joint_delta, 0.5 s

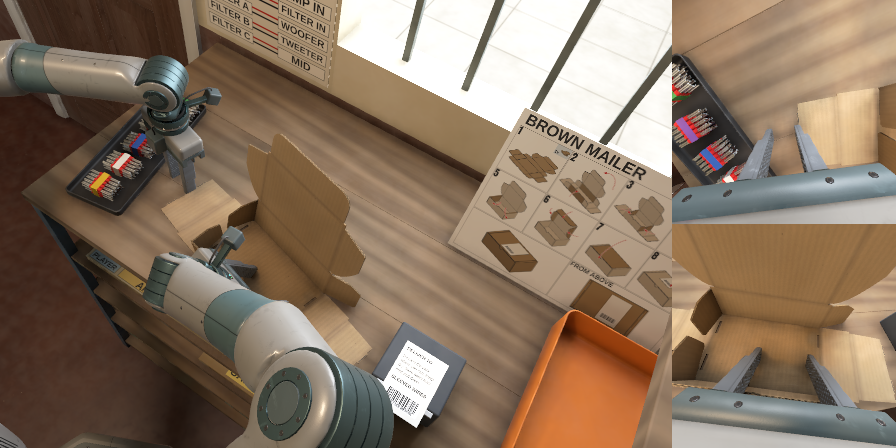R joints 125 -1 -116 116 -104 65 -64, 557 97 19, 58 5 -81, 9 -100 0, 81. L joints 110 62 -103 106 99 -94 49, 555 403 13, 0 3 -100, 9 -100 -3, 39. Torso joints 504. Base. Camera 334 -270 888, 40 39 -83, 79 -60 10

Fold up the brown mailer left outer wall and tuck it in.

R488500493496503492495500 L535471503489535477517501 T499 B500500500
